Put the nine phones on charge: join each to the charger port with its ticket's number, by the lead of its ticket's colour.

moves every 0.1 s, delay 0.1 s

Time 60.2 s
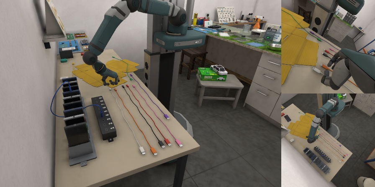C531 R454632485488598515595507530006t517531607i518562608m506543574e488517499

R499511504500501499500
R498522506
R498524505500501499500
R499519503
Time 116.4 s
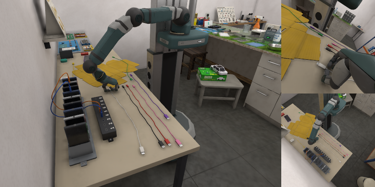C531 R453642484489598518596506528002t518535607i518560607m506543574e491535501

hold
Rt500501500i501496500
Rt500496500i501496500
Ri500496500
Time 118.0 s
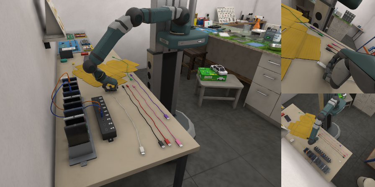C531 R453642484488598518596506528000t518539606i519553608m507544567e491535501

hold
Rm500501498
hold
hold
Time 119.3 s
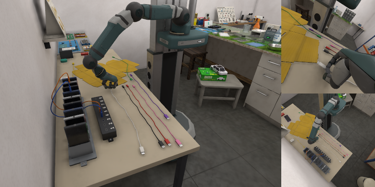C531 R453636483484597517596512526000t518539606i519553609m506546560e492526501

R504471485493509520500t503519488i504481486
R504471484491510521500t502516490i503484488m500500501
R504472482489510521500t502515491i503485489
R503473479488510520500
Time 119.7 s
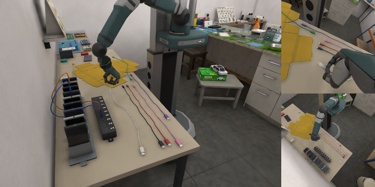C531 R454623476455589510589545508000t518539607i519553609m506545562e504498502

R503475475487509519500
R503477472485509518500
R504478469484509517500
R505480465483509515500t503517489i504483487
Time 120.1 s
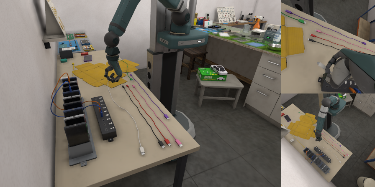C531 R455612464433574501573567484000t517539607i519553609m506545562e514486503

R504482462481508514500t502516490i503484488
R504484460479507514500t503517489i504483487
R504485459478507512500t504520486i505481484
R505484459478507510500t504522484i505478482
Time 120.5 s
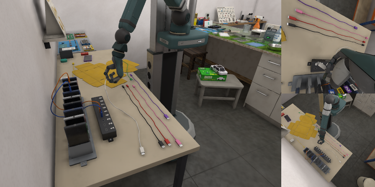C531 R456603448418557491555571456000t517539607i519553609m506545562e520482501

R505484459477506509500t504525481i506476479
R504485459476505509500t505527478i507474476
R504486460476504507500t505528476i507473474
R504486460475504506500
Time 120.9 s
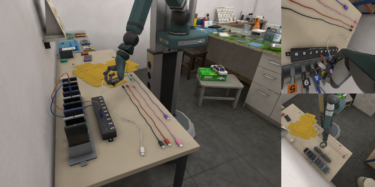C531 R457596431411542482541557429000t517539607i519553609m506545562e523483497

R504486460475503505500
R504486461475502504500
R504486462475502503500
R503487464476501502500
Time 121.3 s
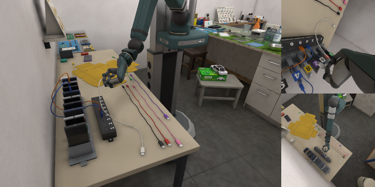C531 R458590416408530475535533412000t517540607i519553609m506545562e524487492

R503488467478500502500
R503491475483499502500
R503494483489499501500
R502497491494499500500
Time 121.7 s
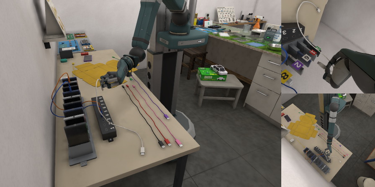C531 R459584401407519467534503406000t517540607i519553609m506545562e523496486

Rt504525480i506475478
Rt504522484i506478482m500501498
Rt503519487i504481485
Rt502515490i503484488m500500499
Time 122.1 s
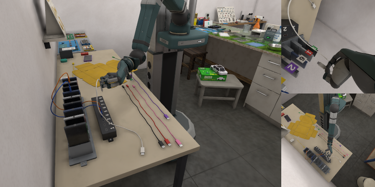C531 R459584400408518466534499406000t517540607i519553609m506546562e523497485

hold
R493500496500500501500
R480502488500501502500m500499501
R467504479501502503500
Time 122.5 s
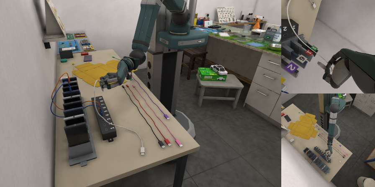C531 R457584398407517467534500406000t517539607i520553609m506546561e522499484

R459506474501502503500t502517489i503483487m500500501
R460508473500502503500t503520486i504480484m500500501
R465511476500502502500t504522484i505478482
R473512481t505525481i506476479
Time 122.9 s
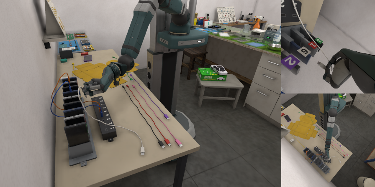C531 R442586389406513470531502405000t517539607i519553609m506545562e517510482

R482510487500501501500t505527478i506474476
R491507492t506529475i507473473
R497503496t505528477i507474475
Rt505525481i506476479m500500499
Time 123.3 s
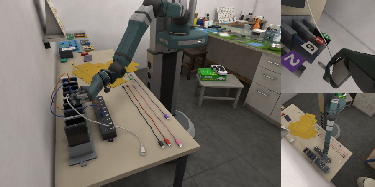C531 R434590383405512471529502404000t517540607i519553609m506545562e514522480

Rt504521484i505479483m500501498
Rt503518487i504482486
R500501500495500504500t504522483i505478482m500501500
R500504500486500511500t505525480i506476479m500499501
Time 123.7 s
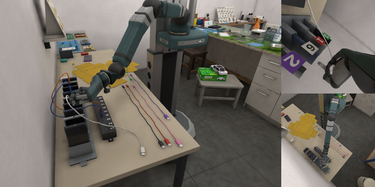C531 R433591383405512471529502404000t517539607i519553609m506546561e514523480

R501507501485500512500t505527478i506475476
R501507501491500507500t506529475i507473473m500499501
R501504500
R501503500
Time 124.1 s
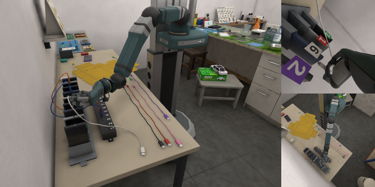C531 R433592383405495471530490405000t517540607i519553609m506545562e513533478

R500504500t506528477i507474475
R500505500t505525481i506476479
R500504501t504521484i505479483m500501499
Rt503518487i504482486
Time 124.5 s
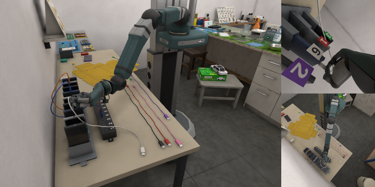C531 R434593383405494471530489405000t517540607i519553609m506545562e513535478

Rt504521484i505479483
Rt505523482i506477480m500500501
Rt505526479i506475477
Rt506528477i507473475m500499501
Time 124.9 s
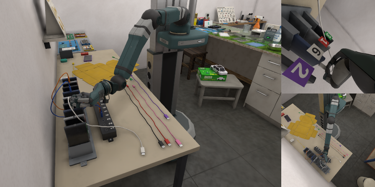C531 R433593383405494471530489405000t517540607i519553609m506546562e513535478

Rt506529475i507473473
R501505500
R501507501
R501510502
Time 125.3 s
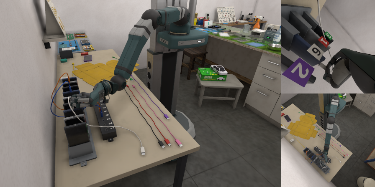C531 R434593383405494471530489405000t517540607i519553609m506545562e513535478

R500511502
R500513501
R500513501
R501514502
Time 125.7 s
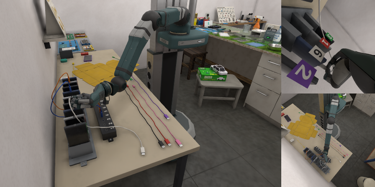C531 R434595383405493471530488405000t516540607i519553610m506545562e513538478

hold
hold
R501512500
R501506500501500499500
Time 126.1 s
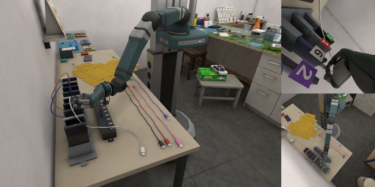C531 R434595383405493471530488405000t515541607i519554610m506545562e513538478

R501501500501500500500
R500500500t506521483i506479481m500499503
Rt503505494i501494493m500498507
R500500501500500500500t502493500i499507498m500500508
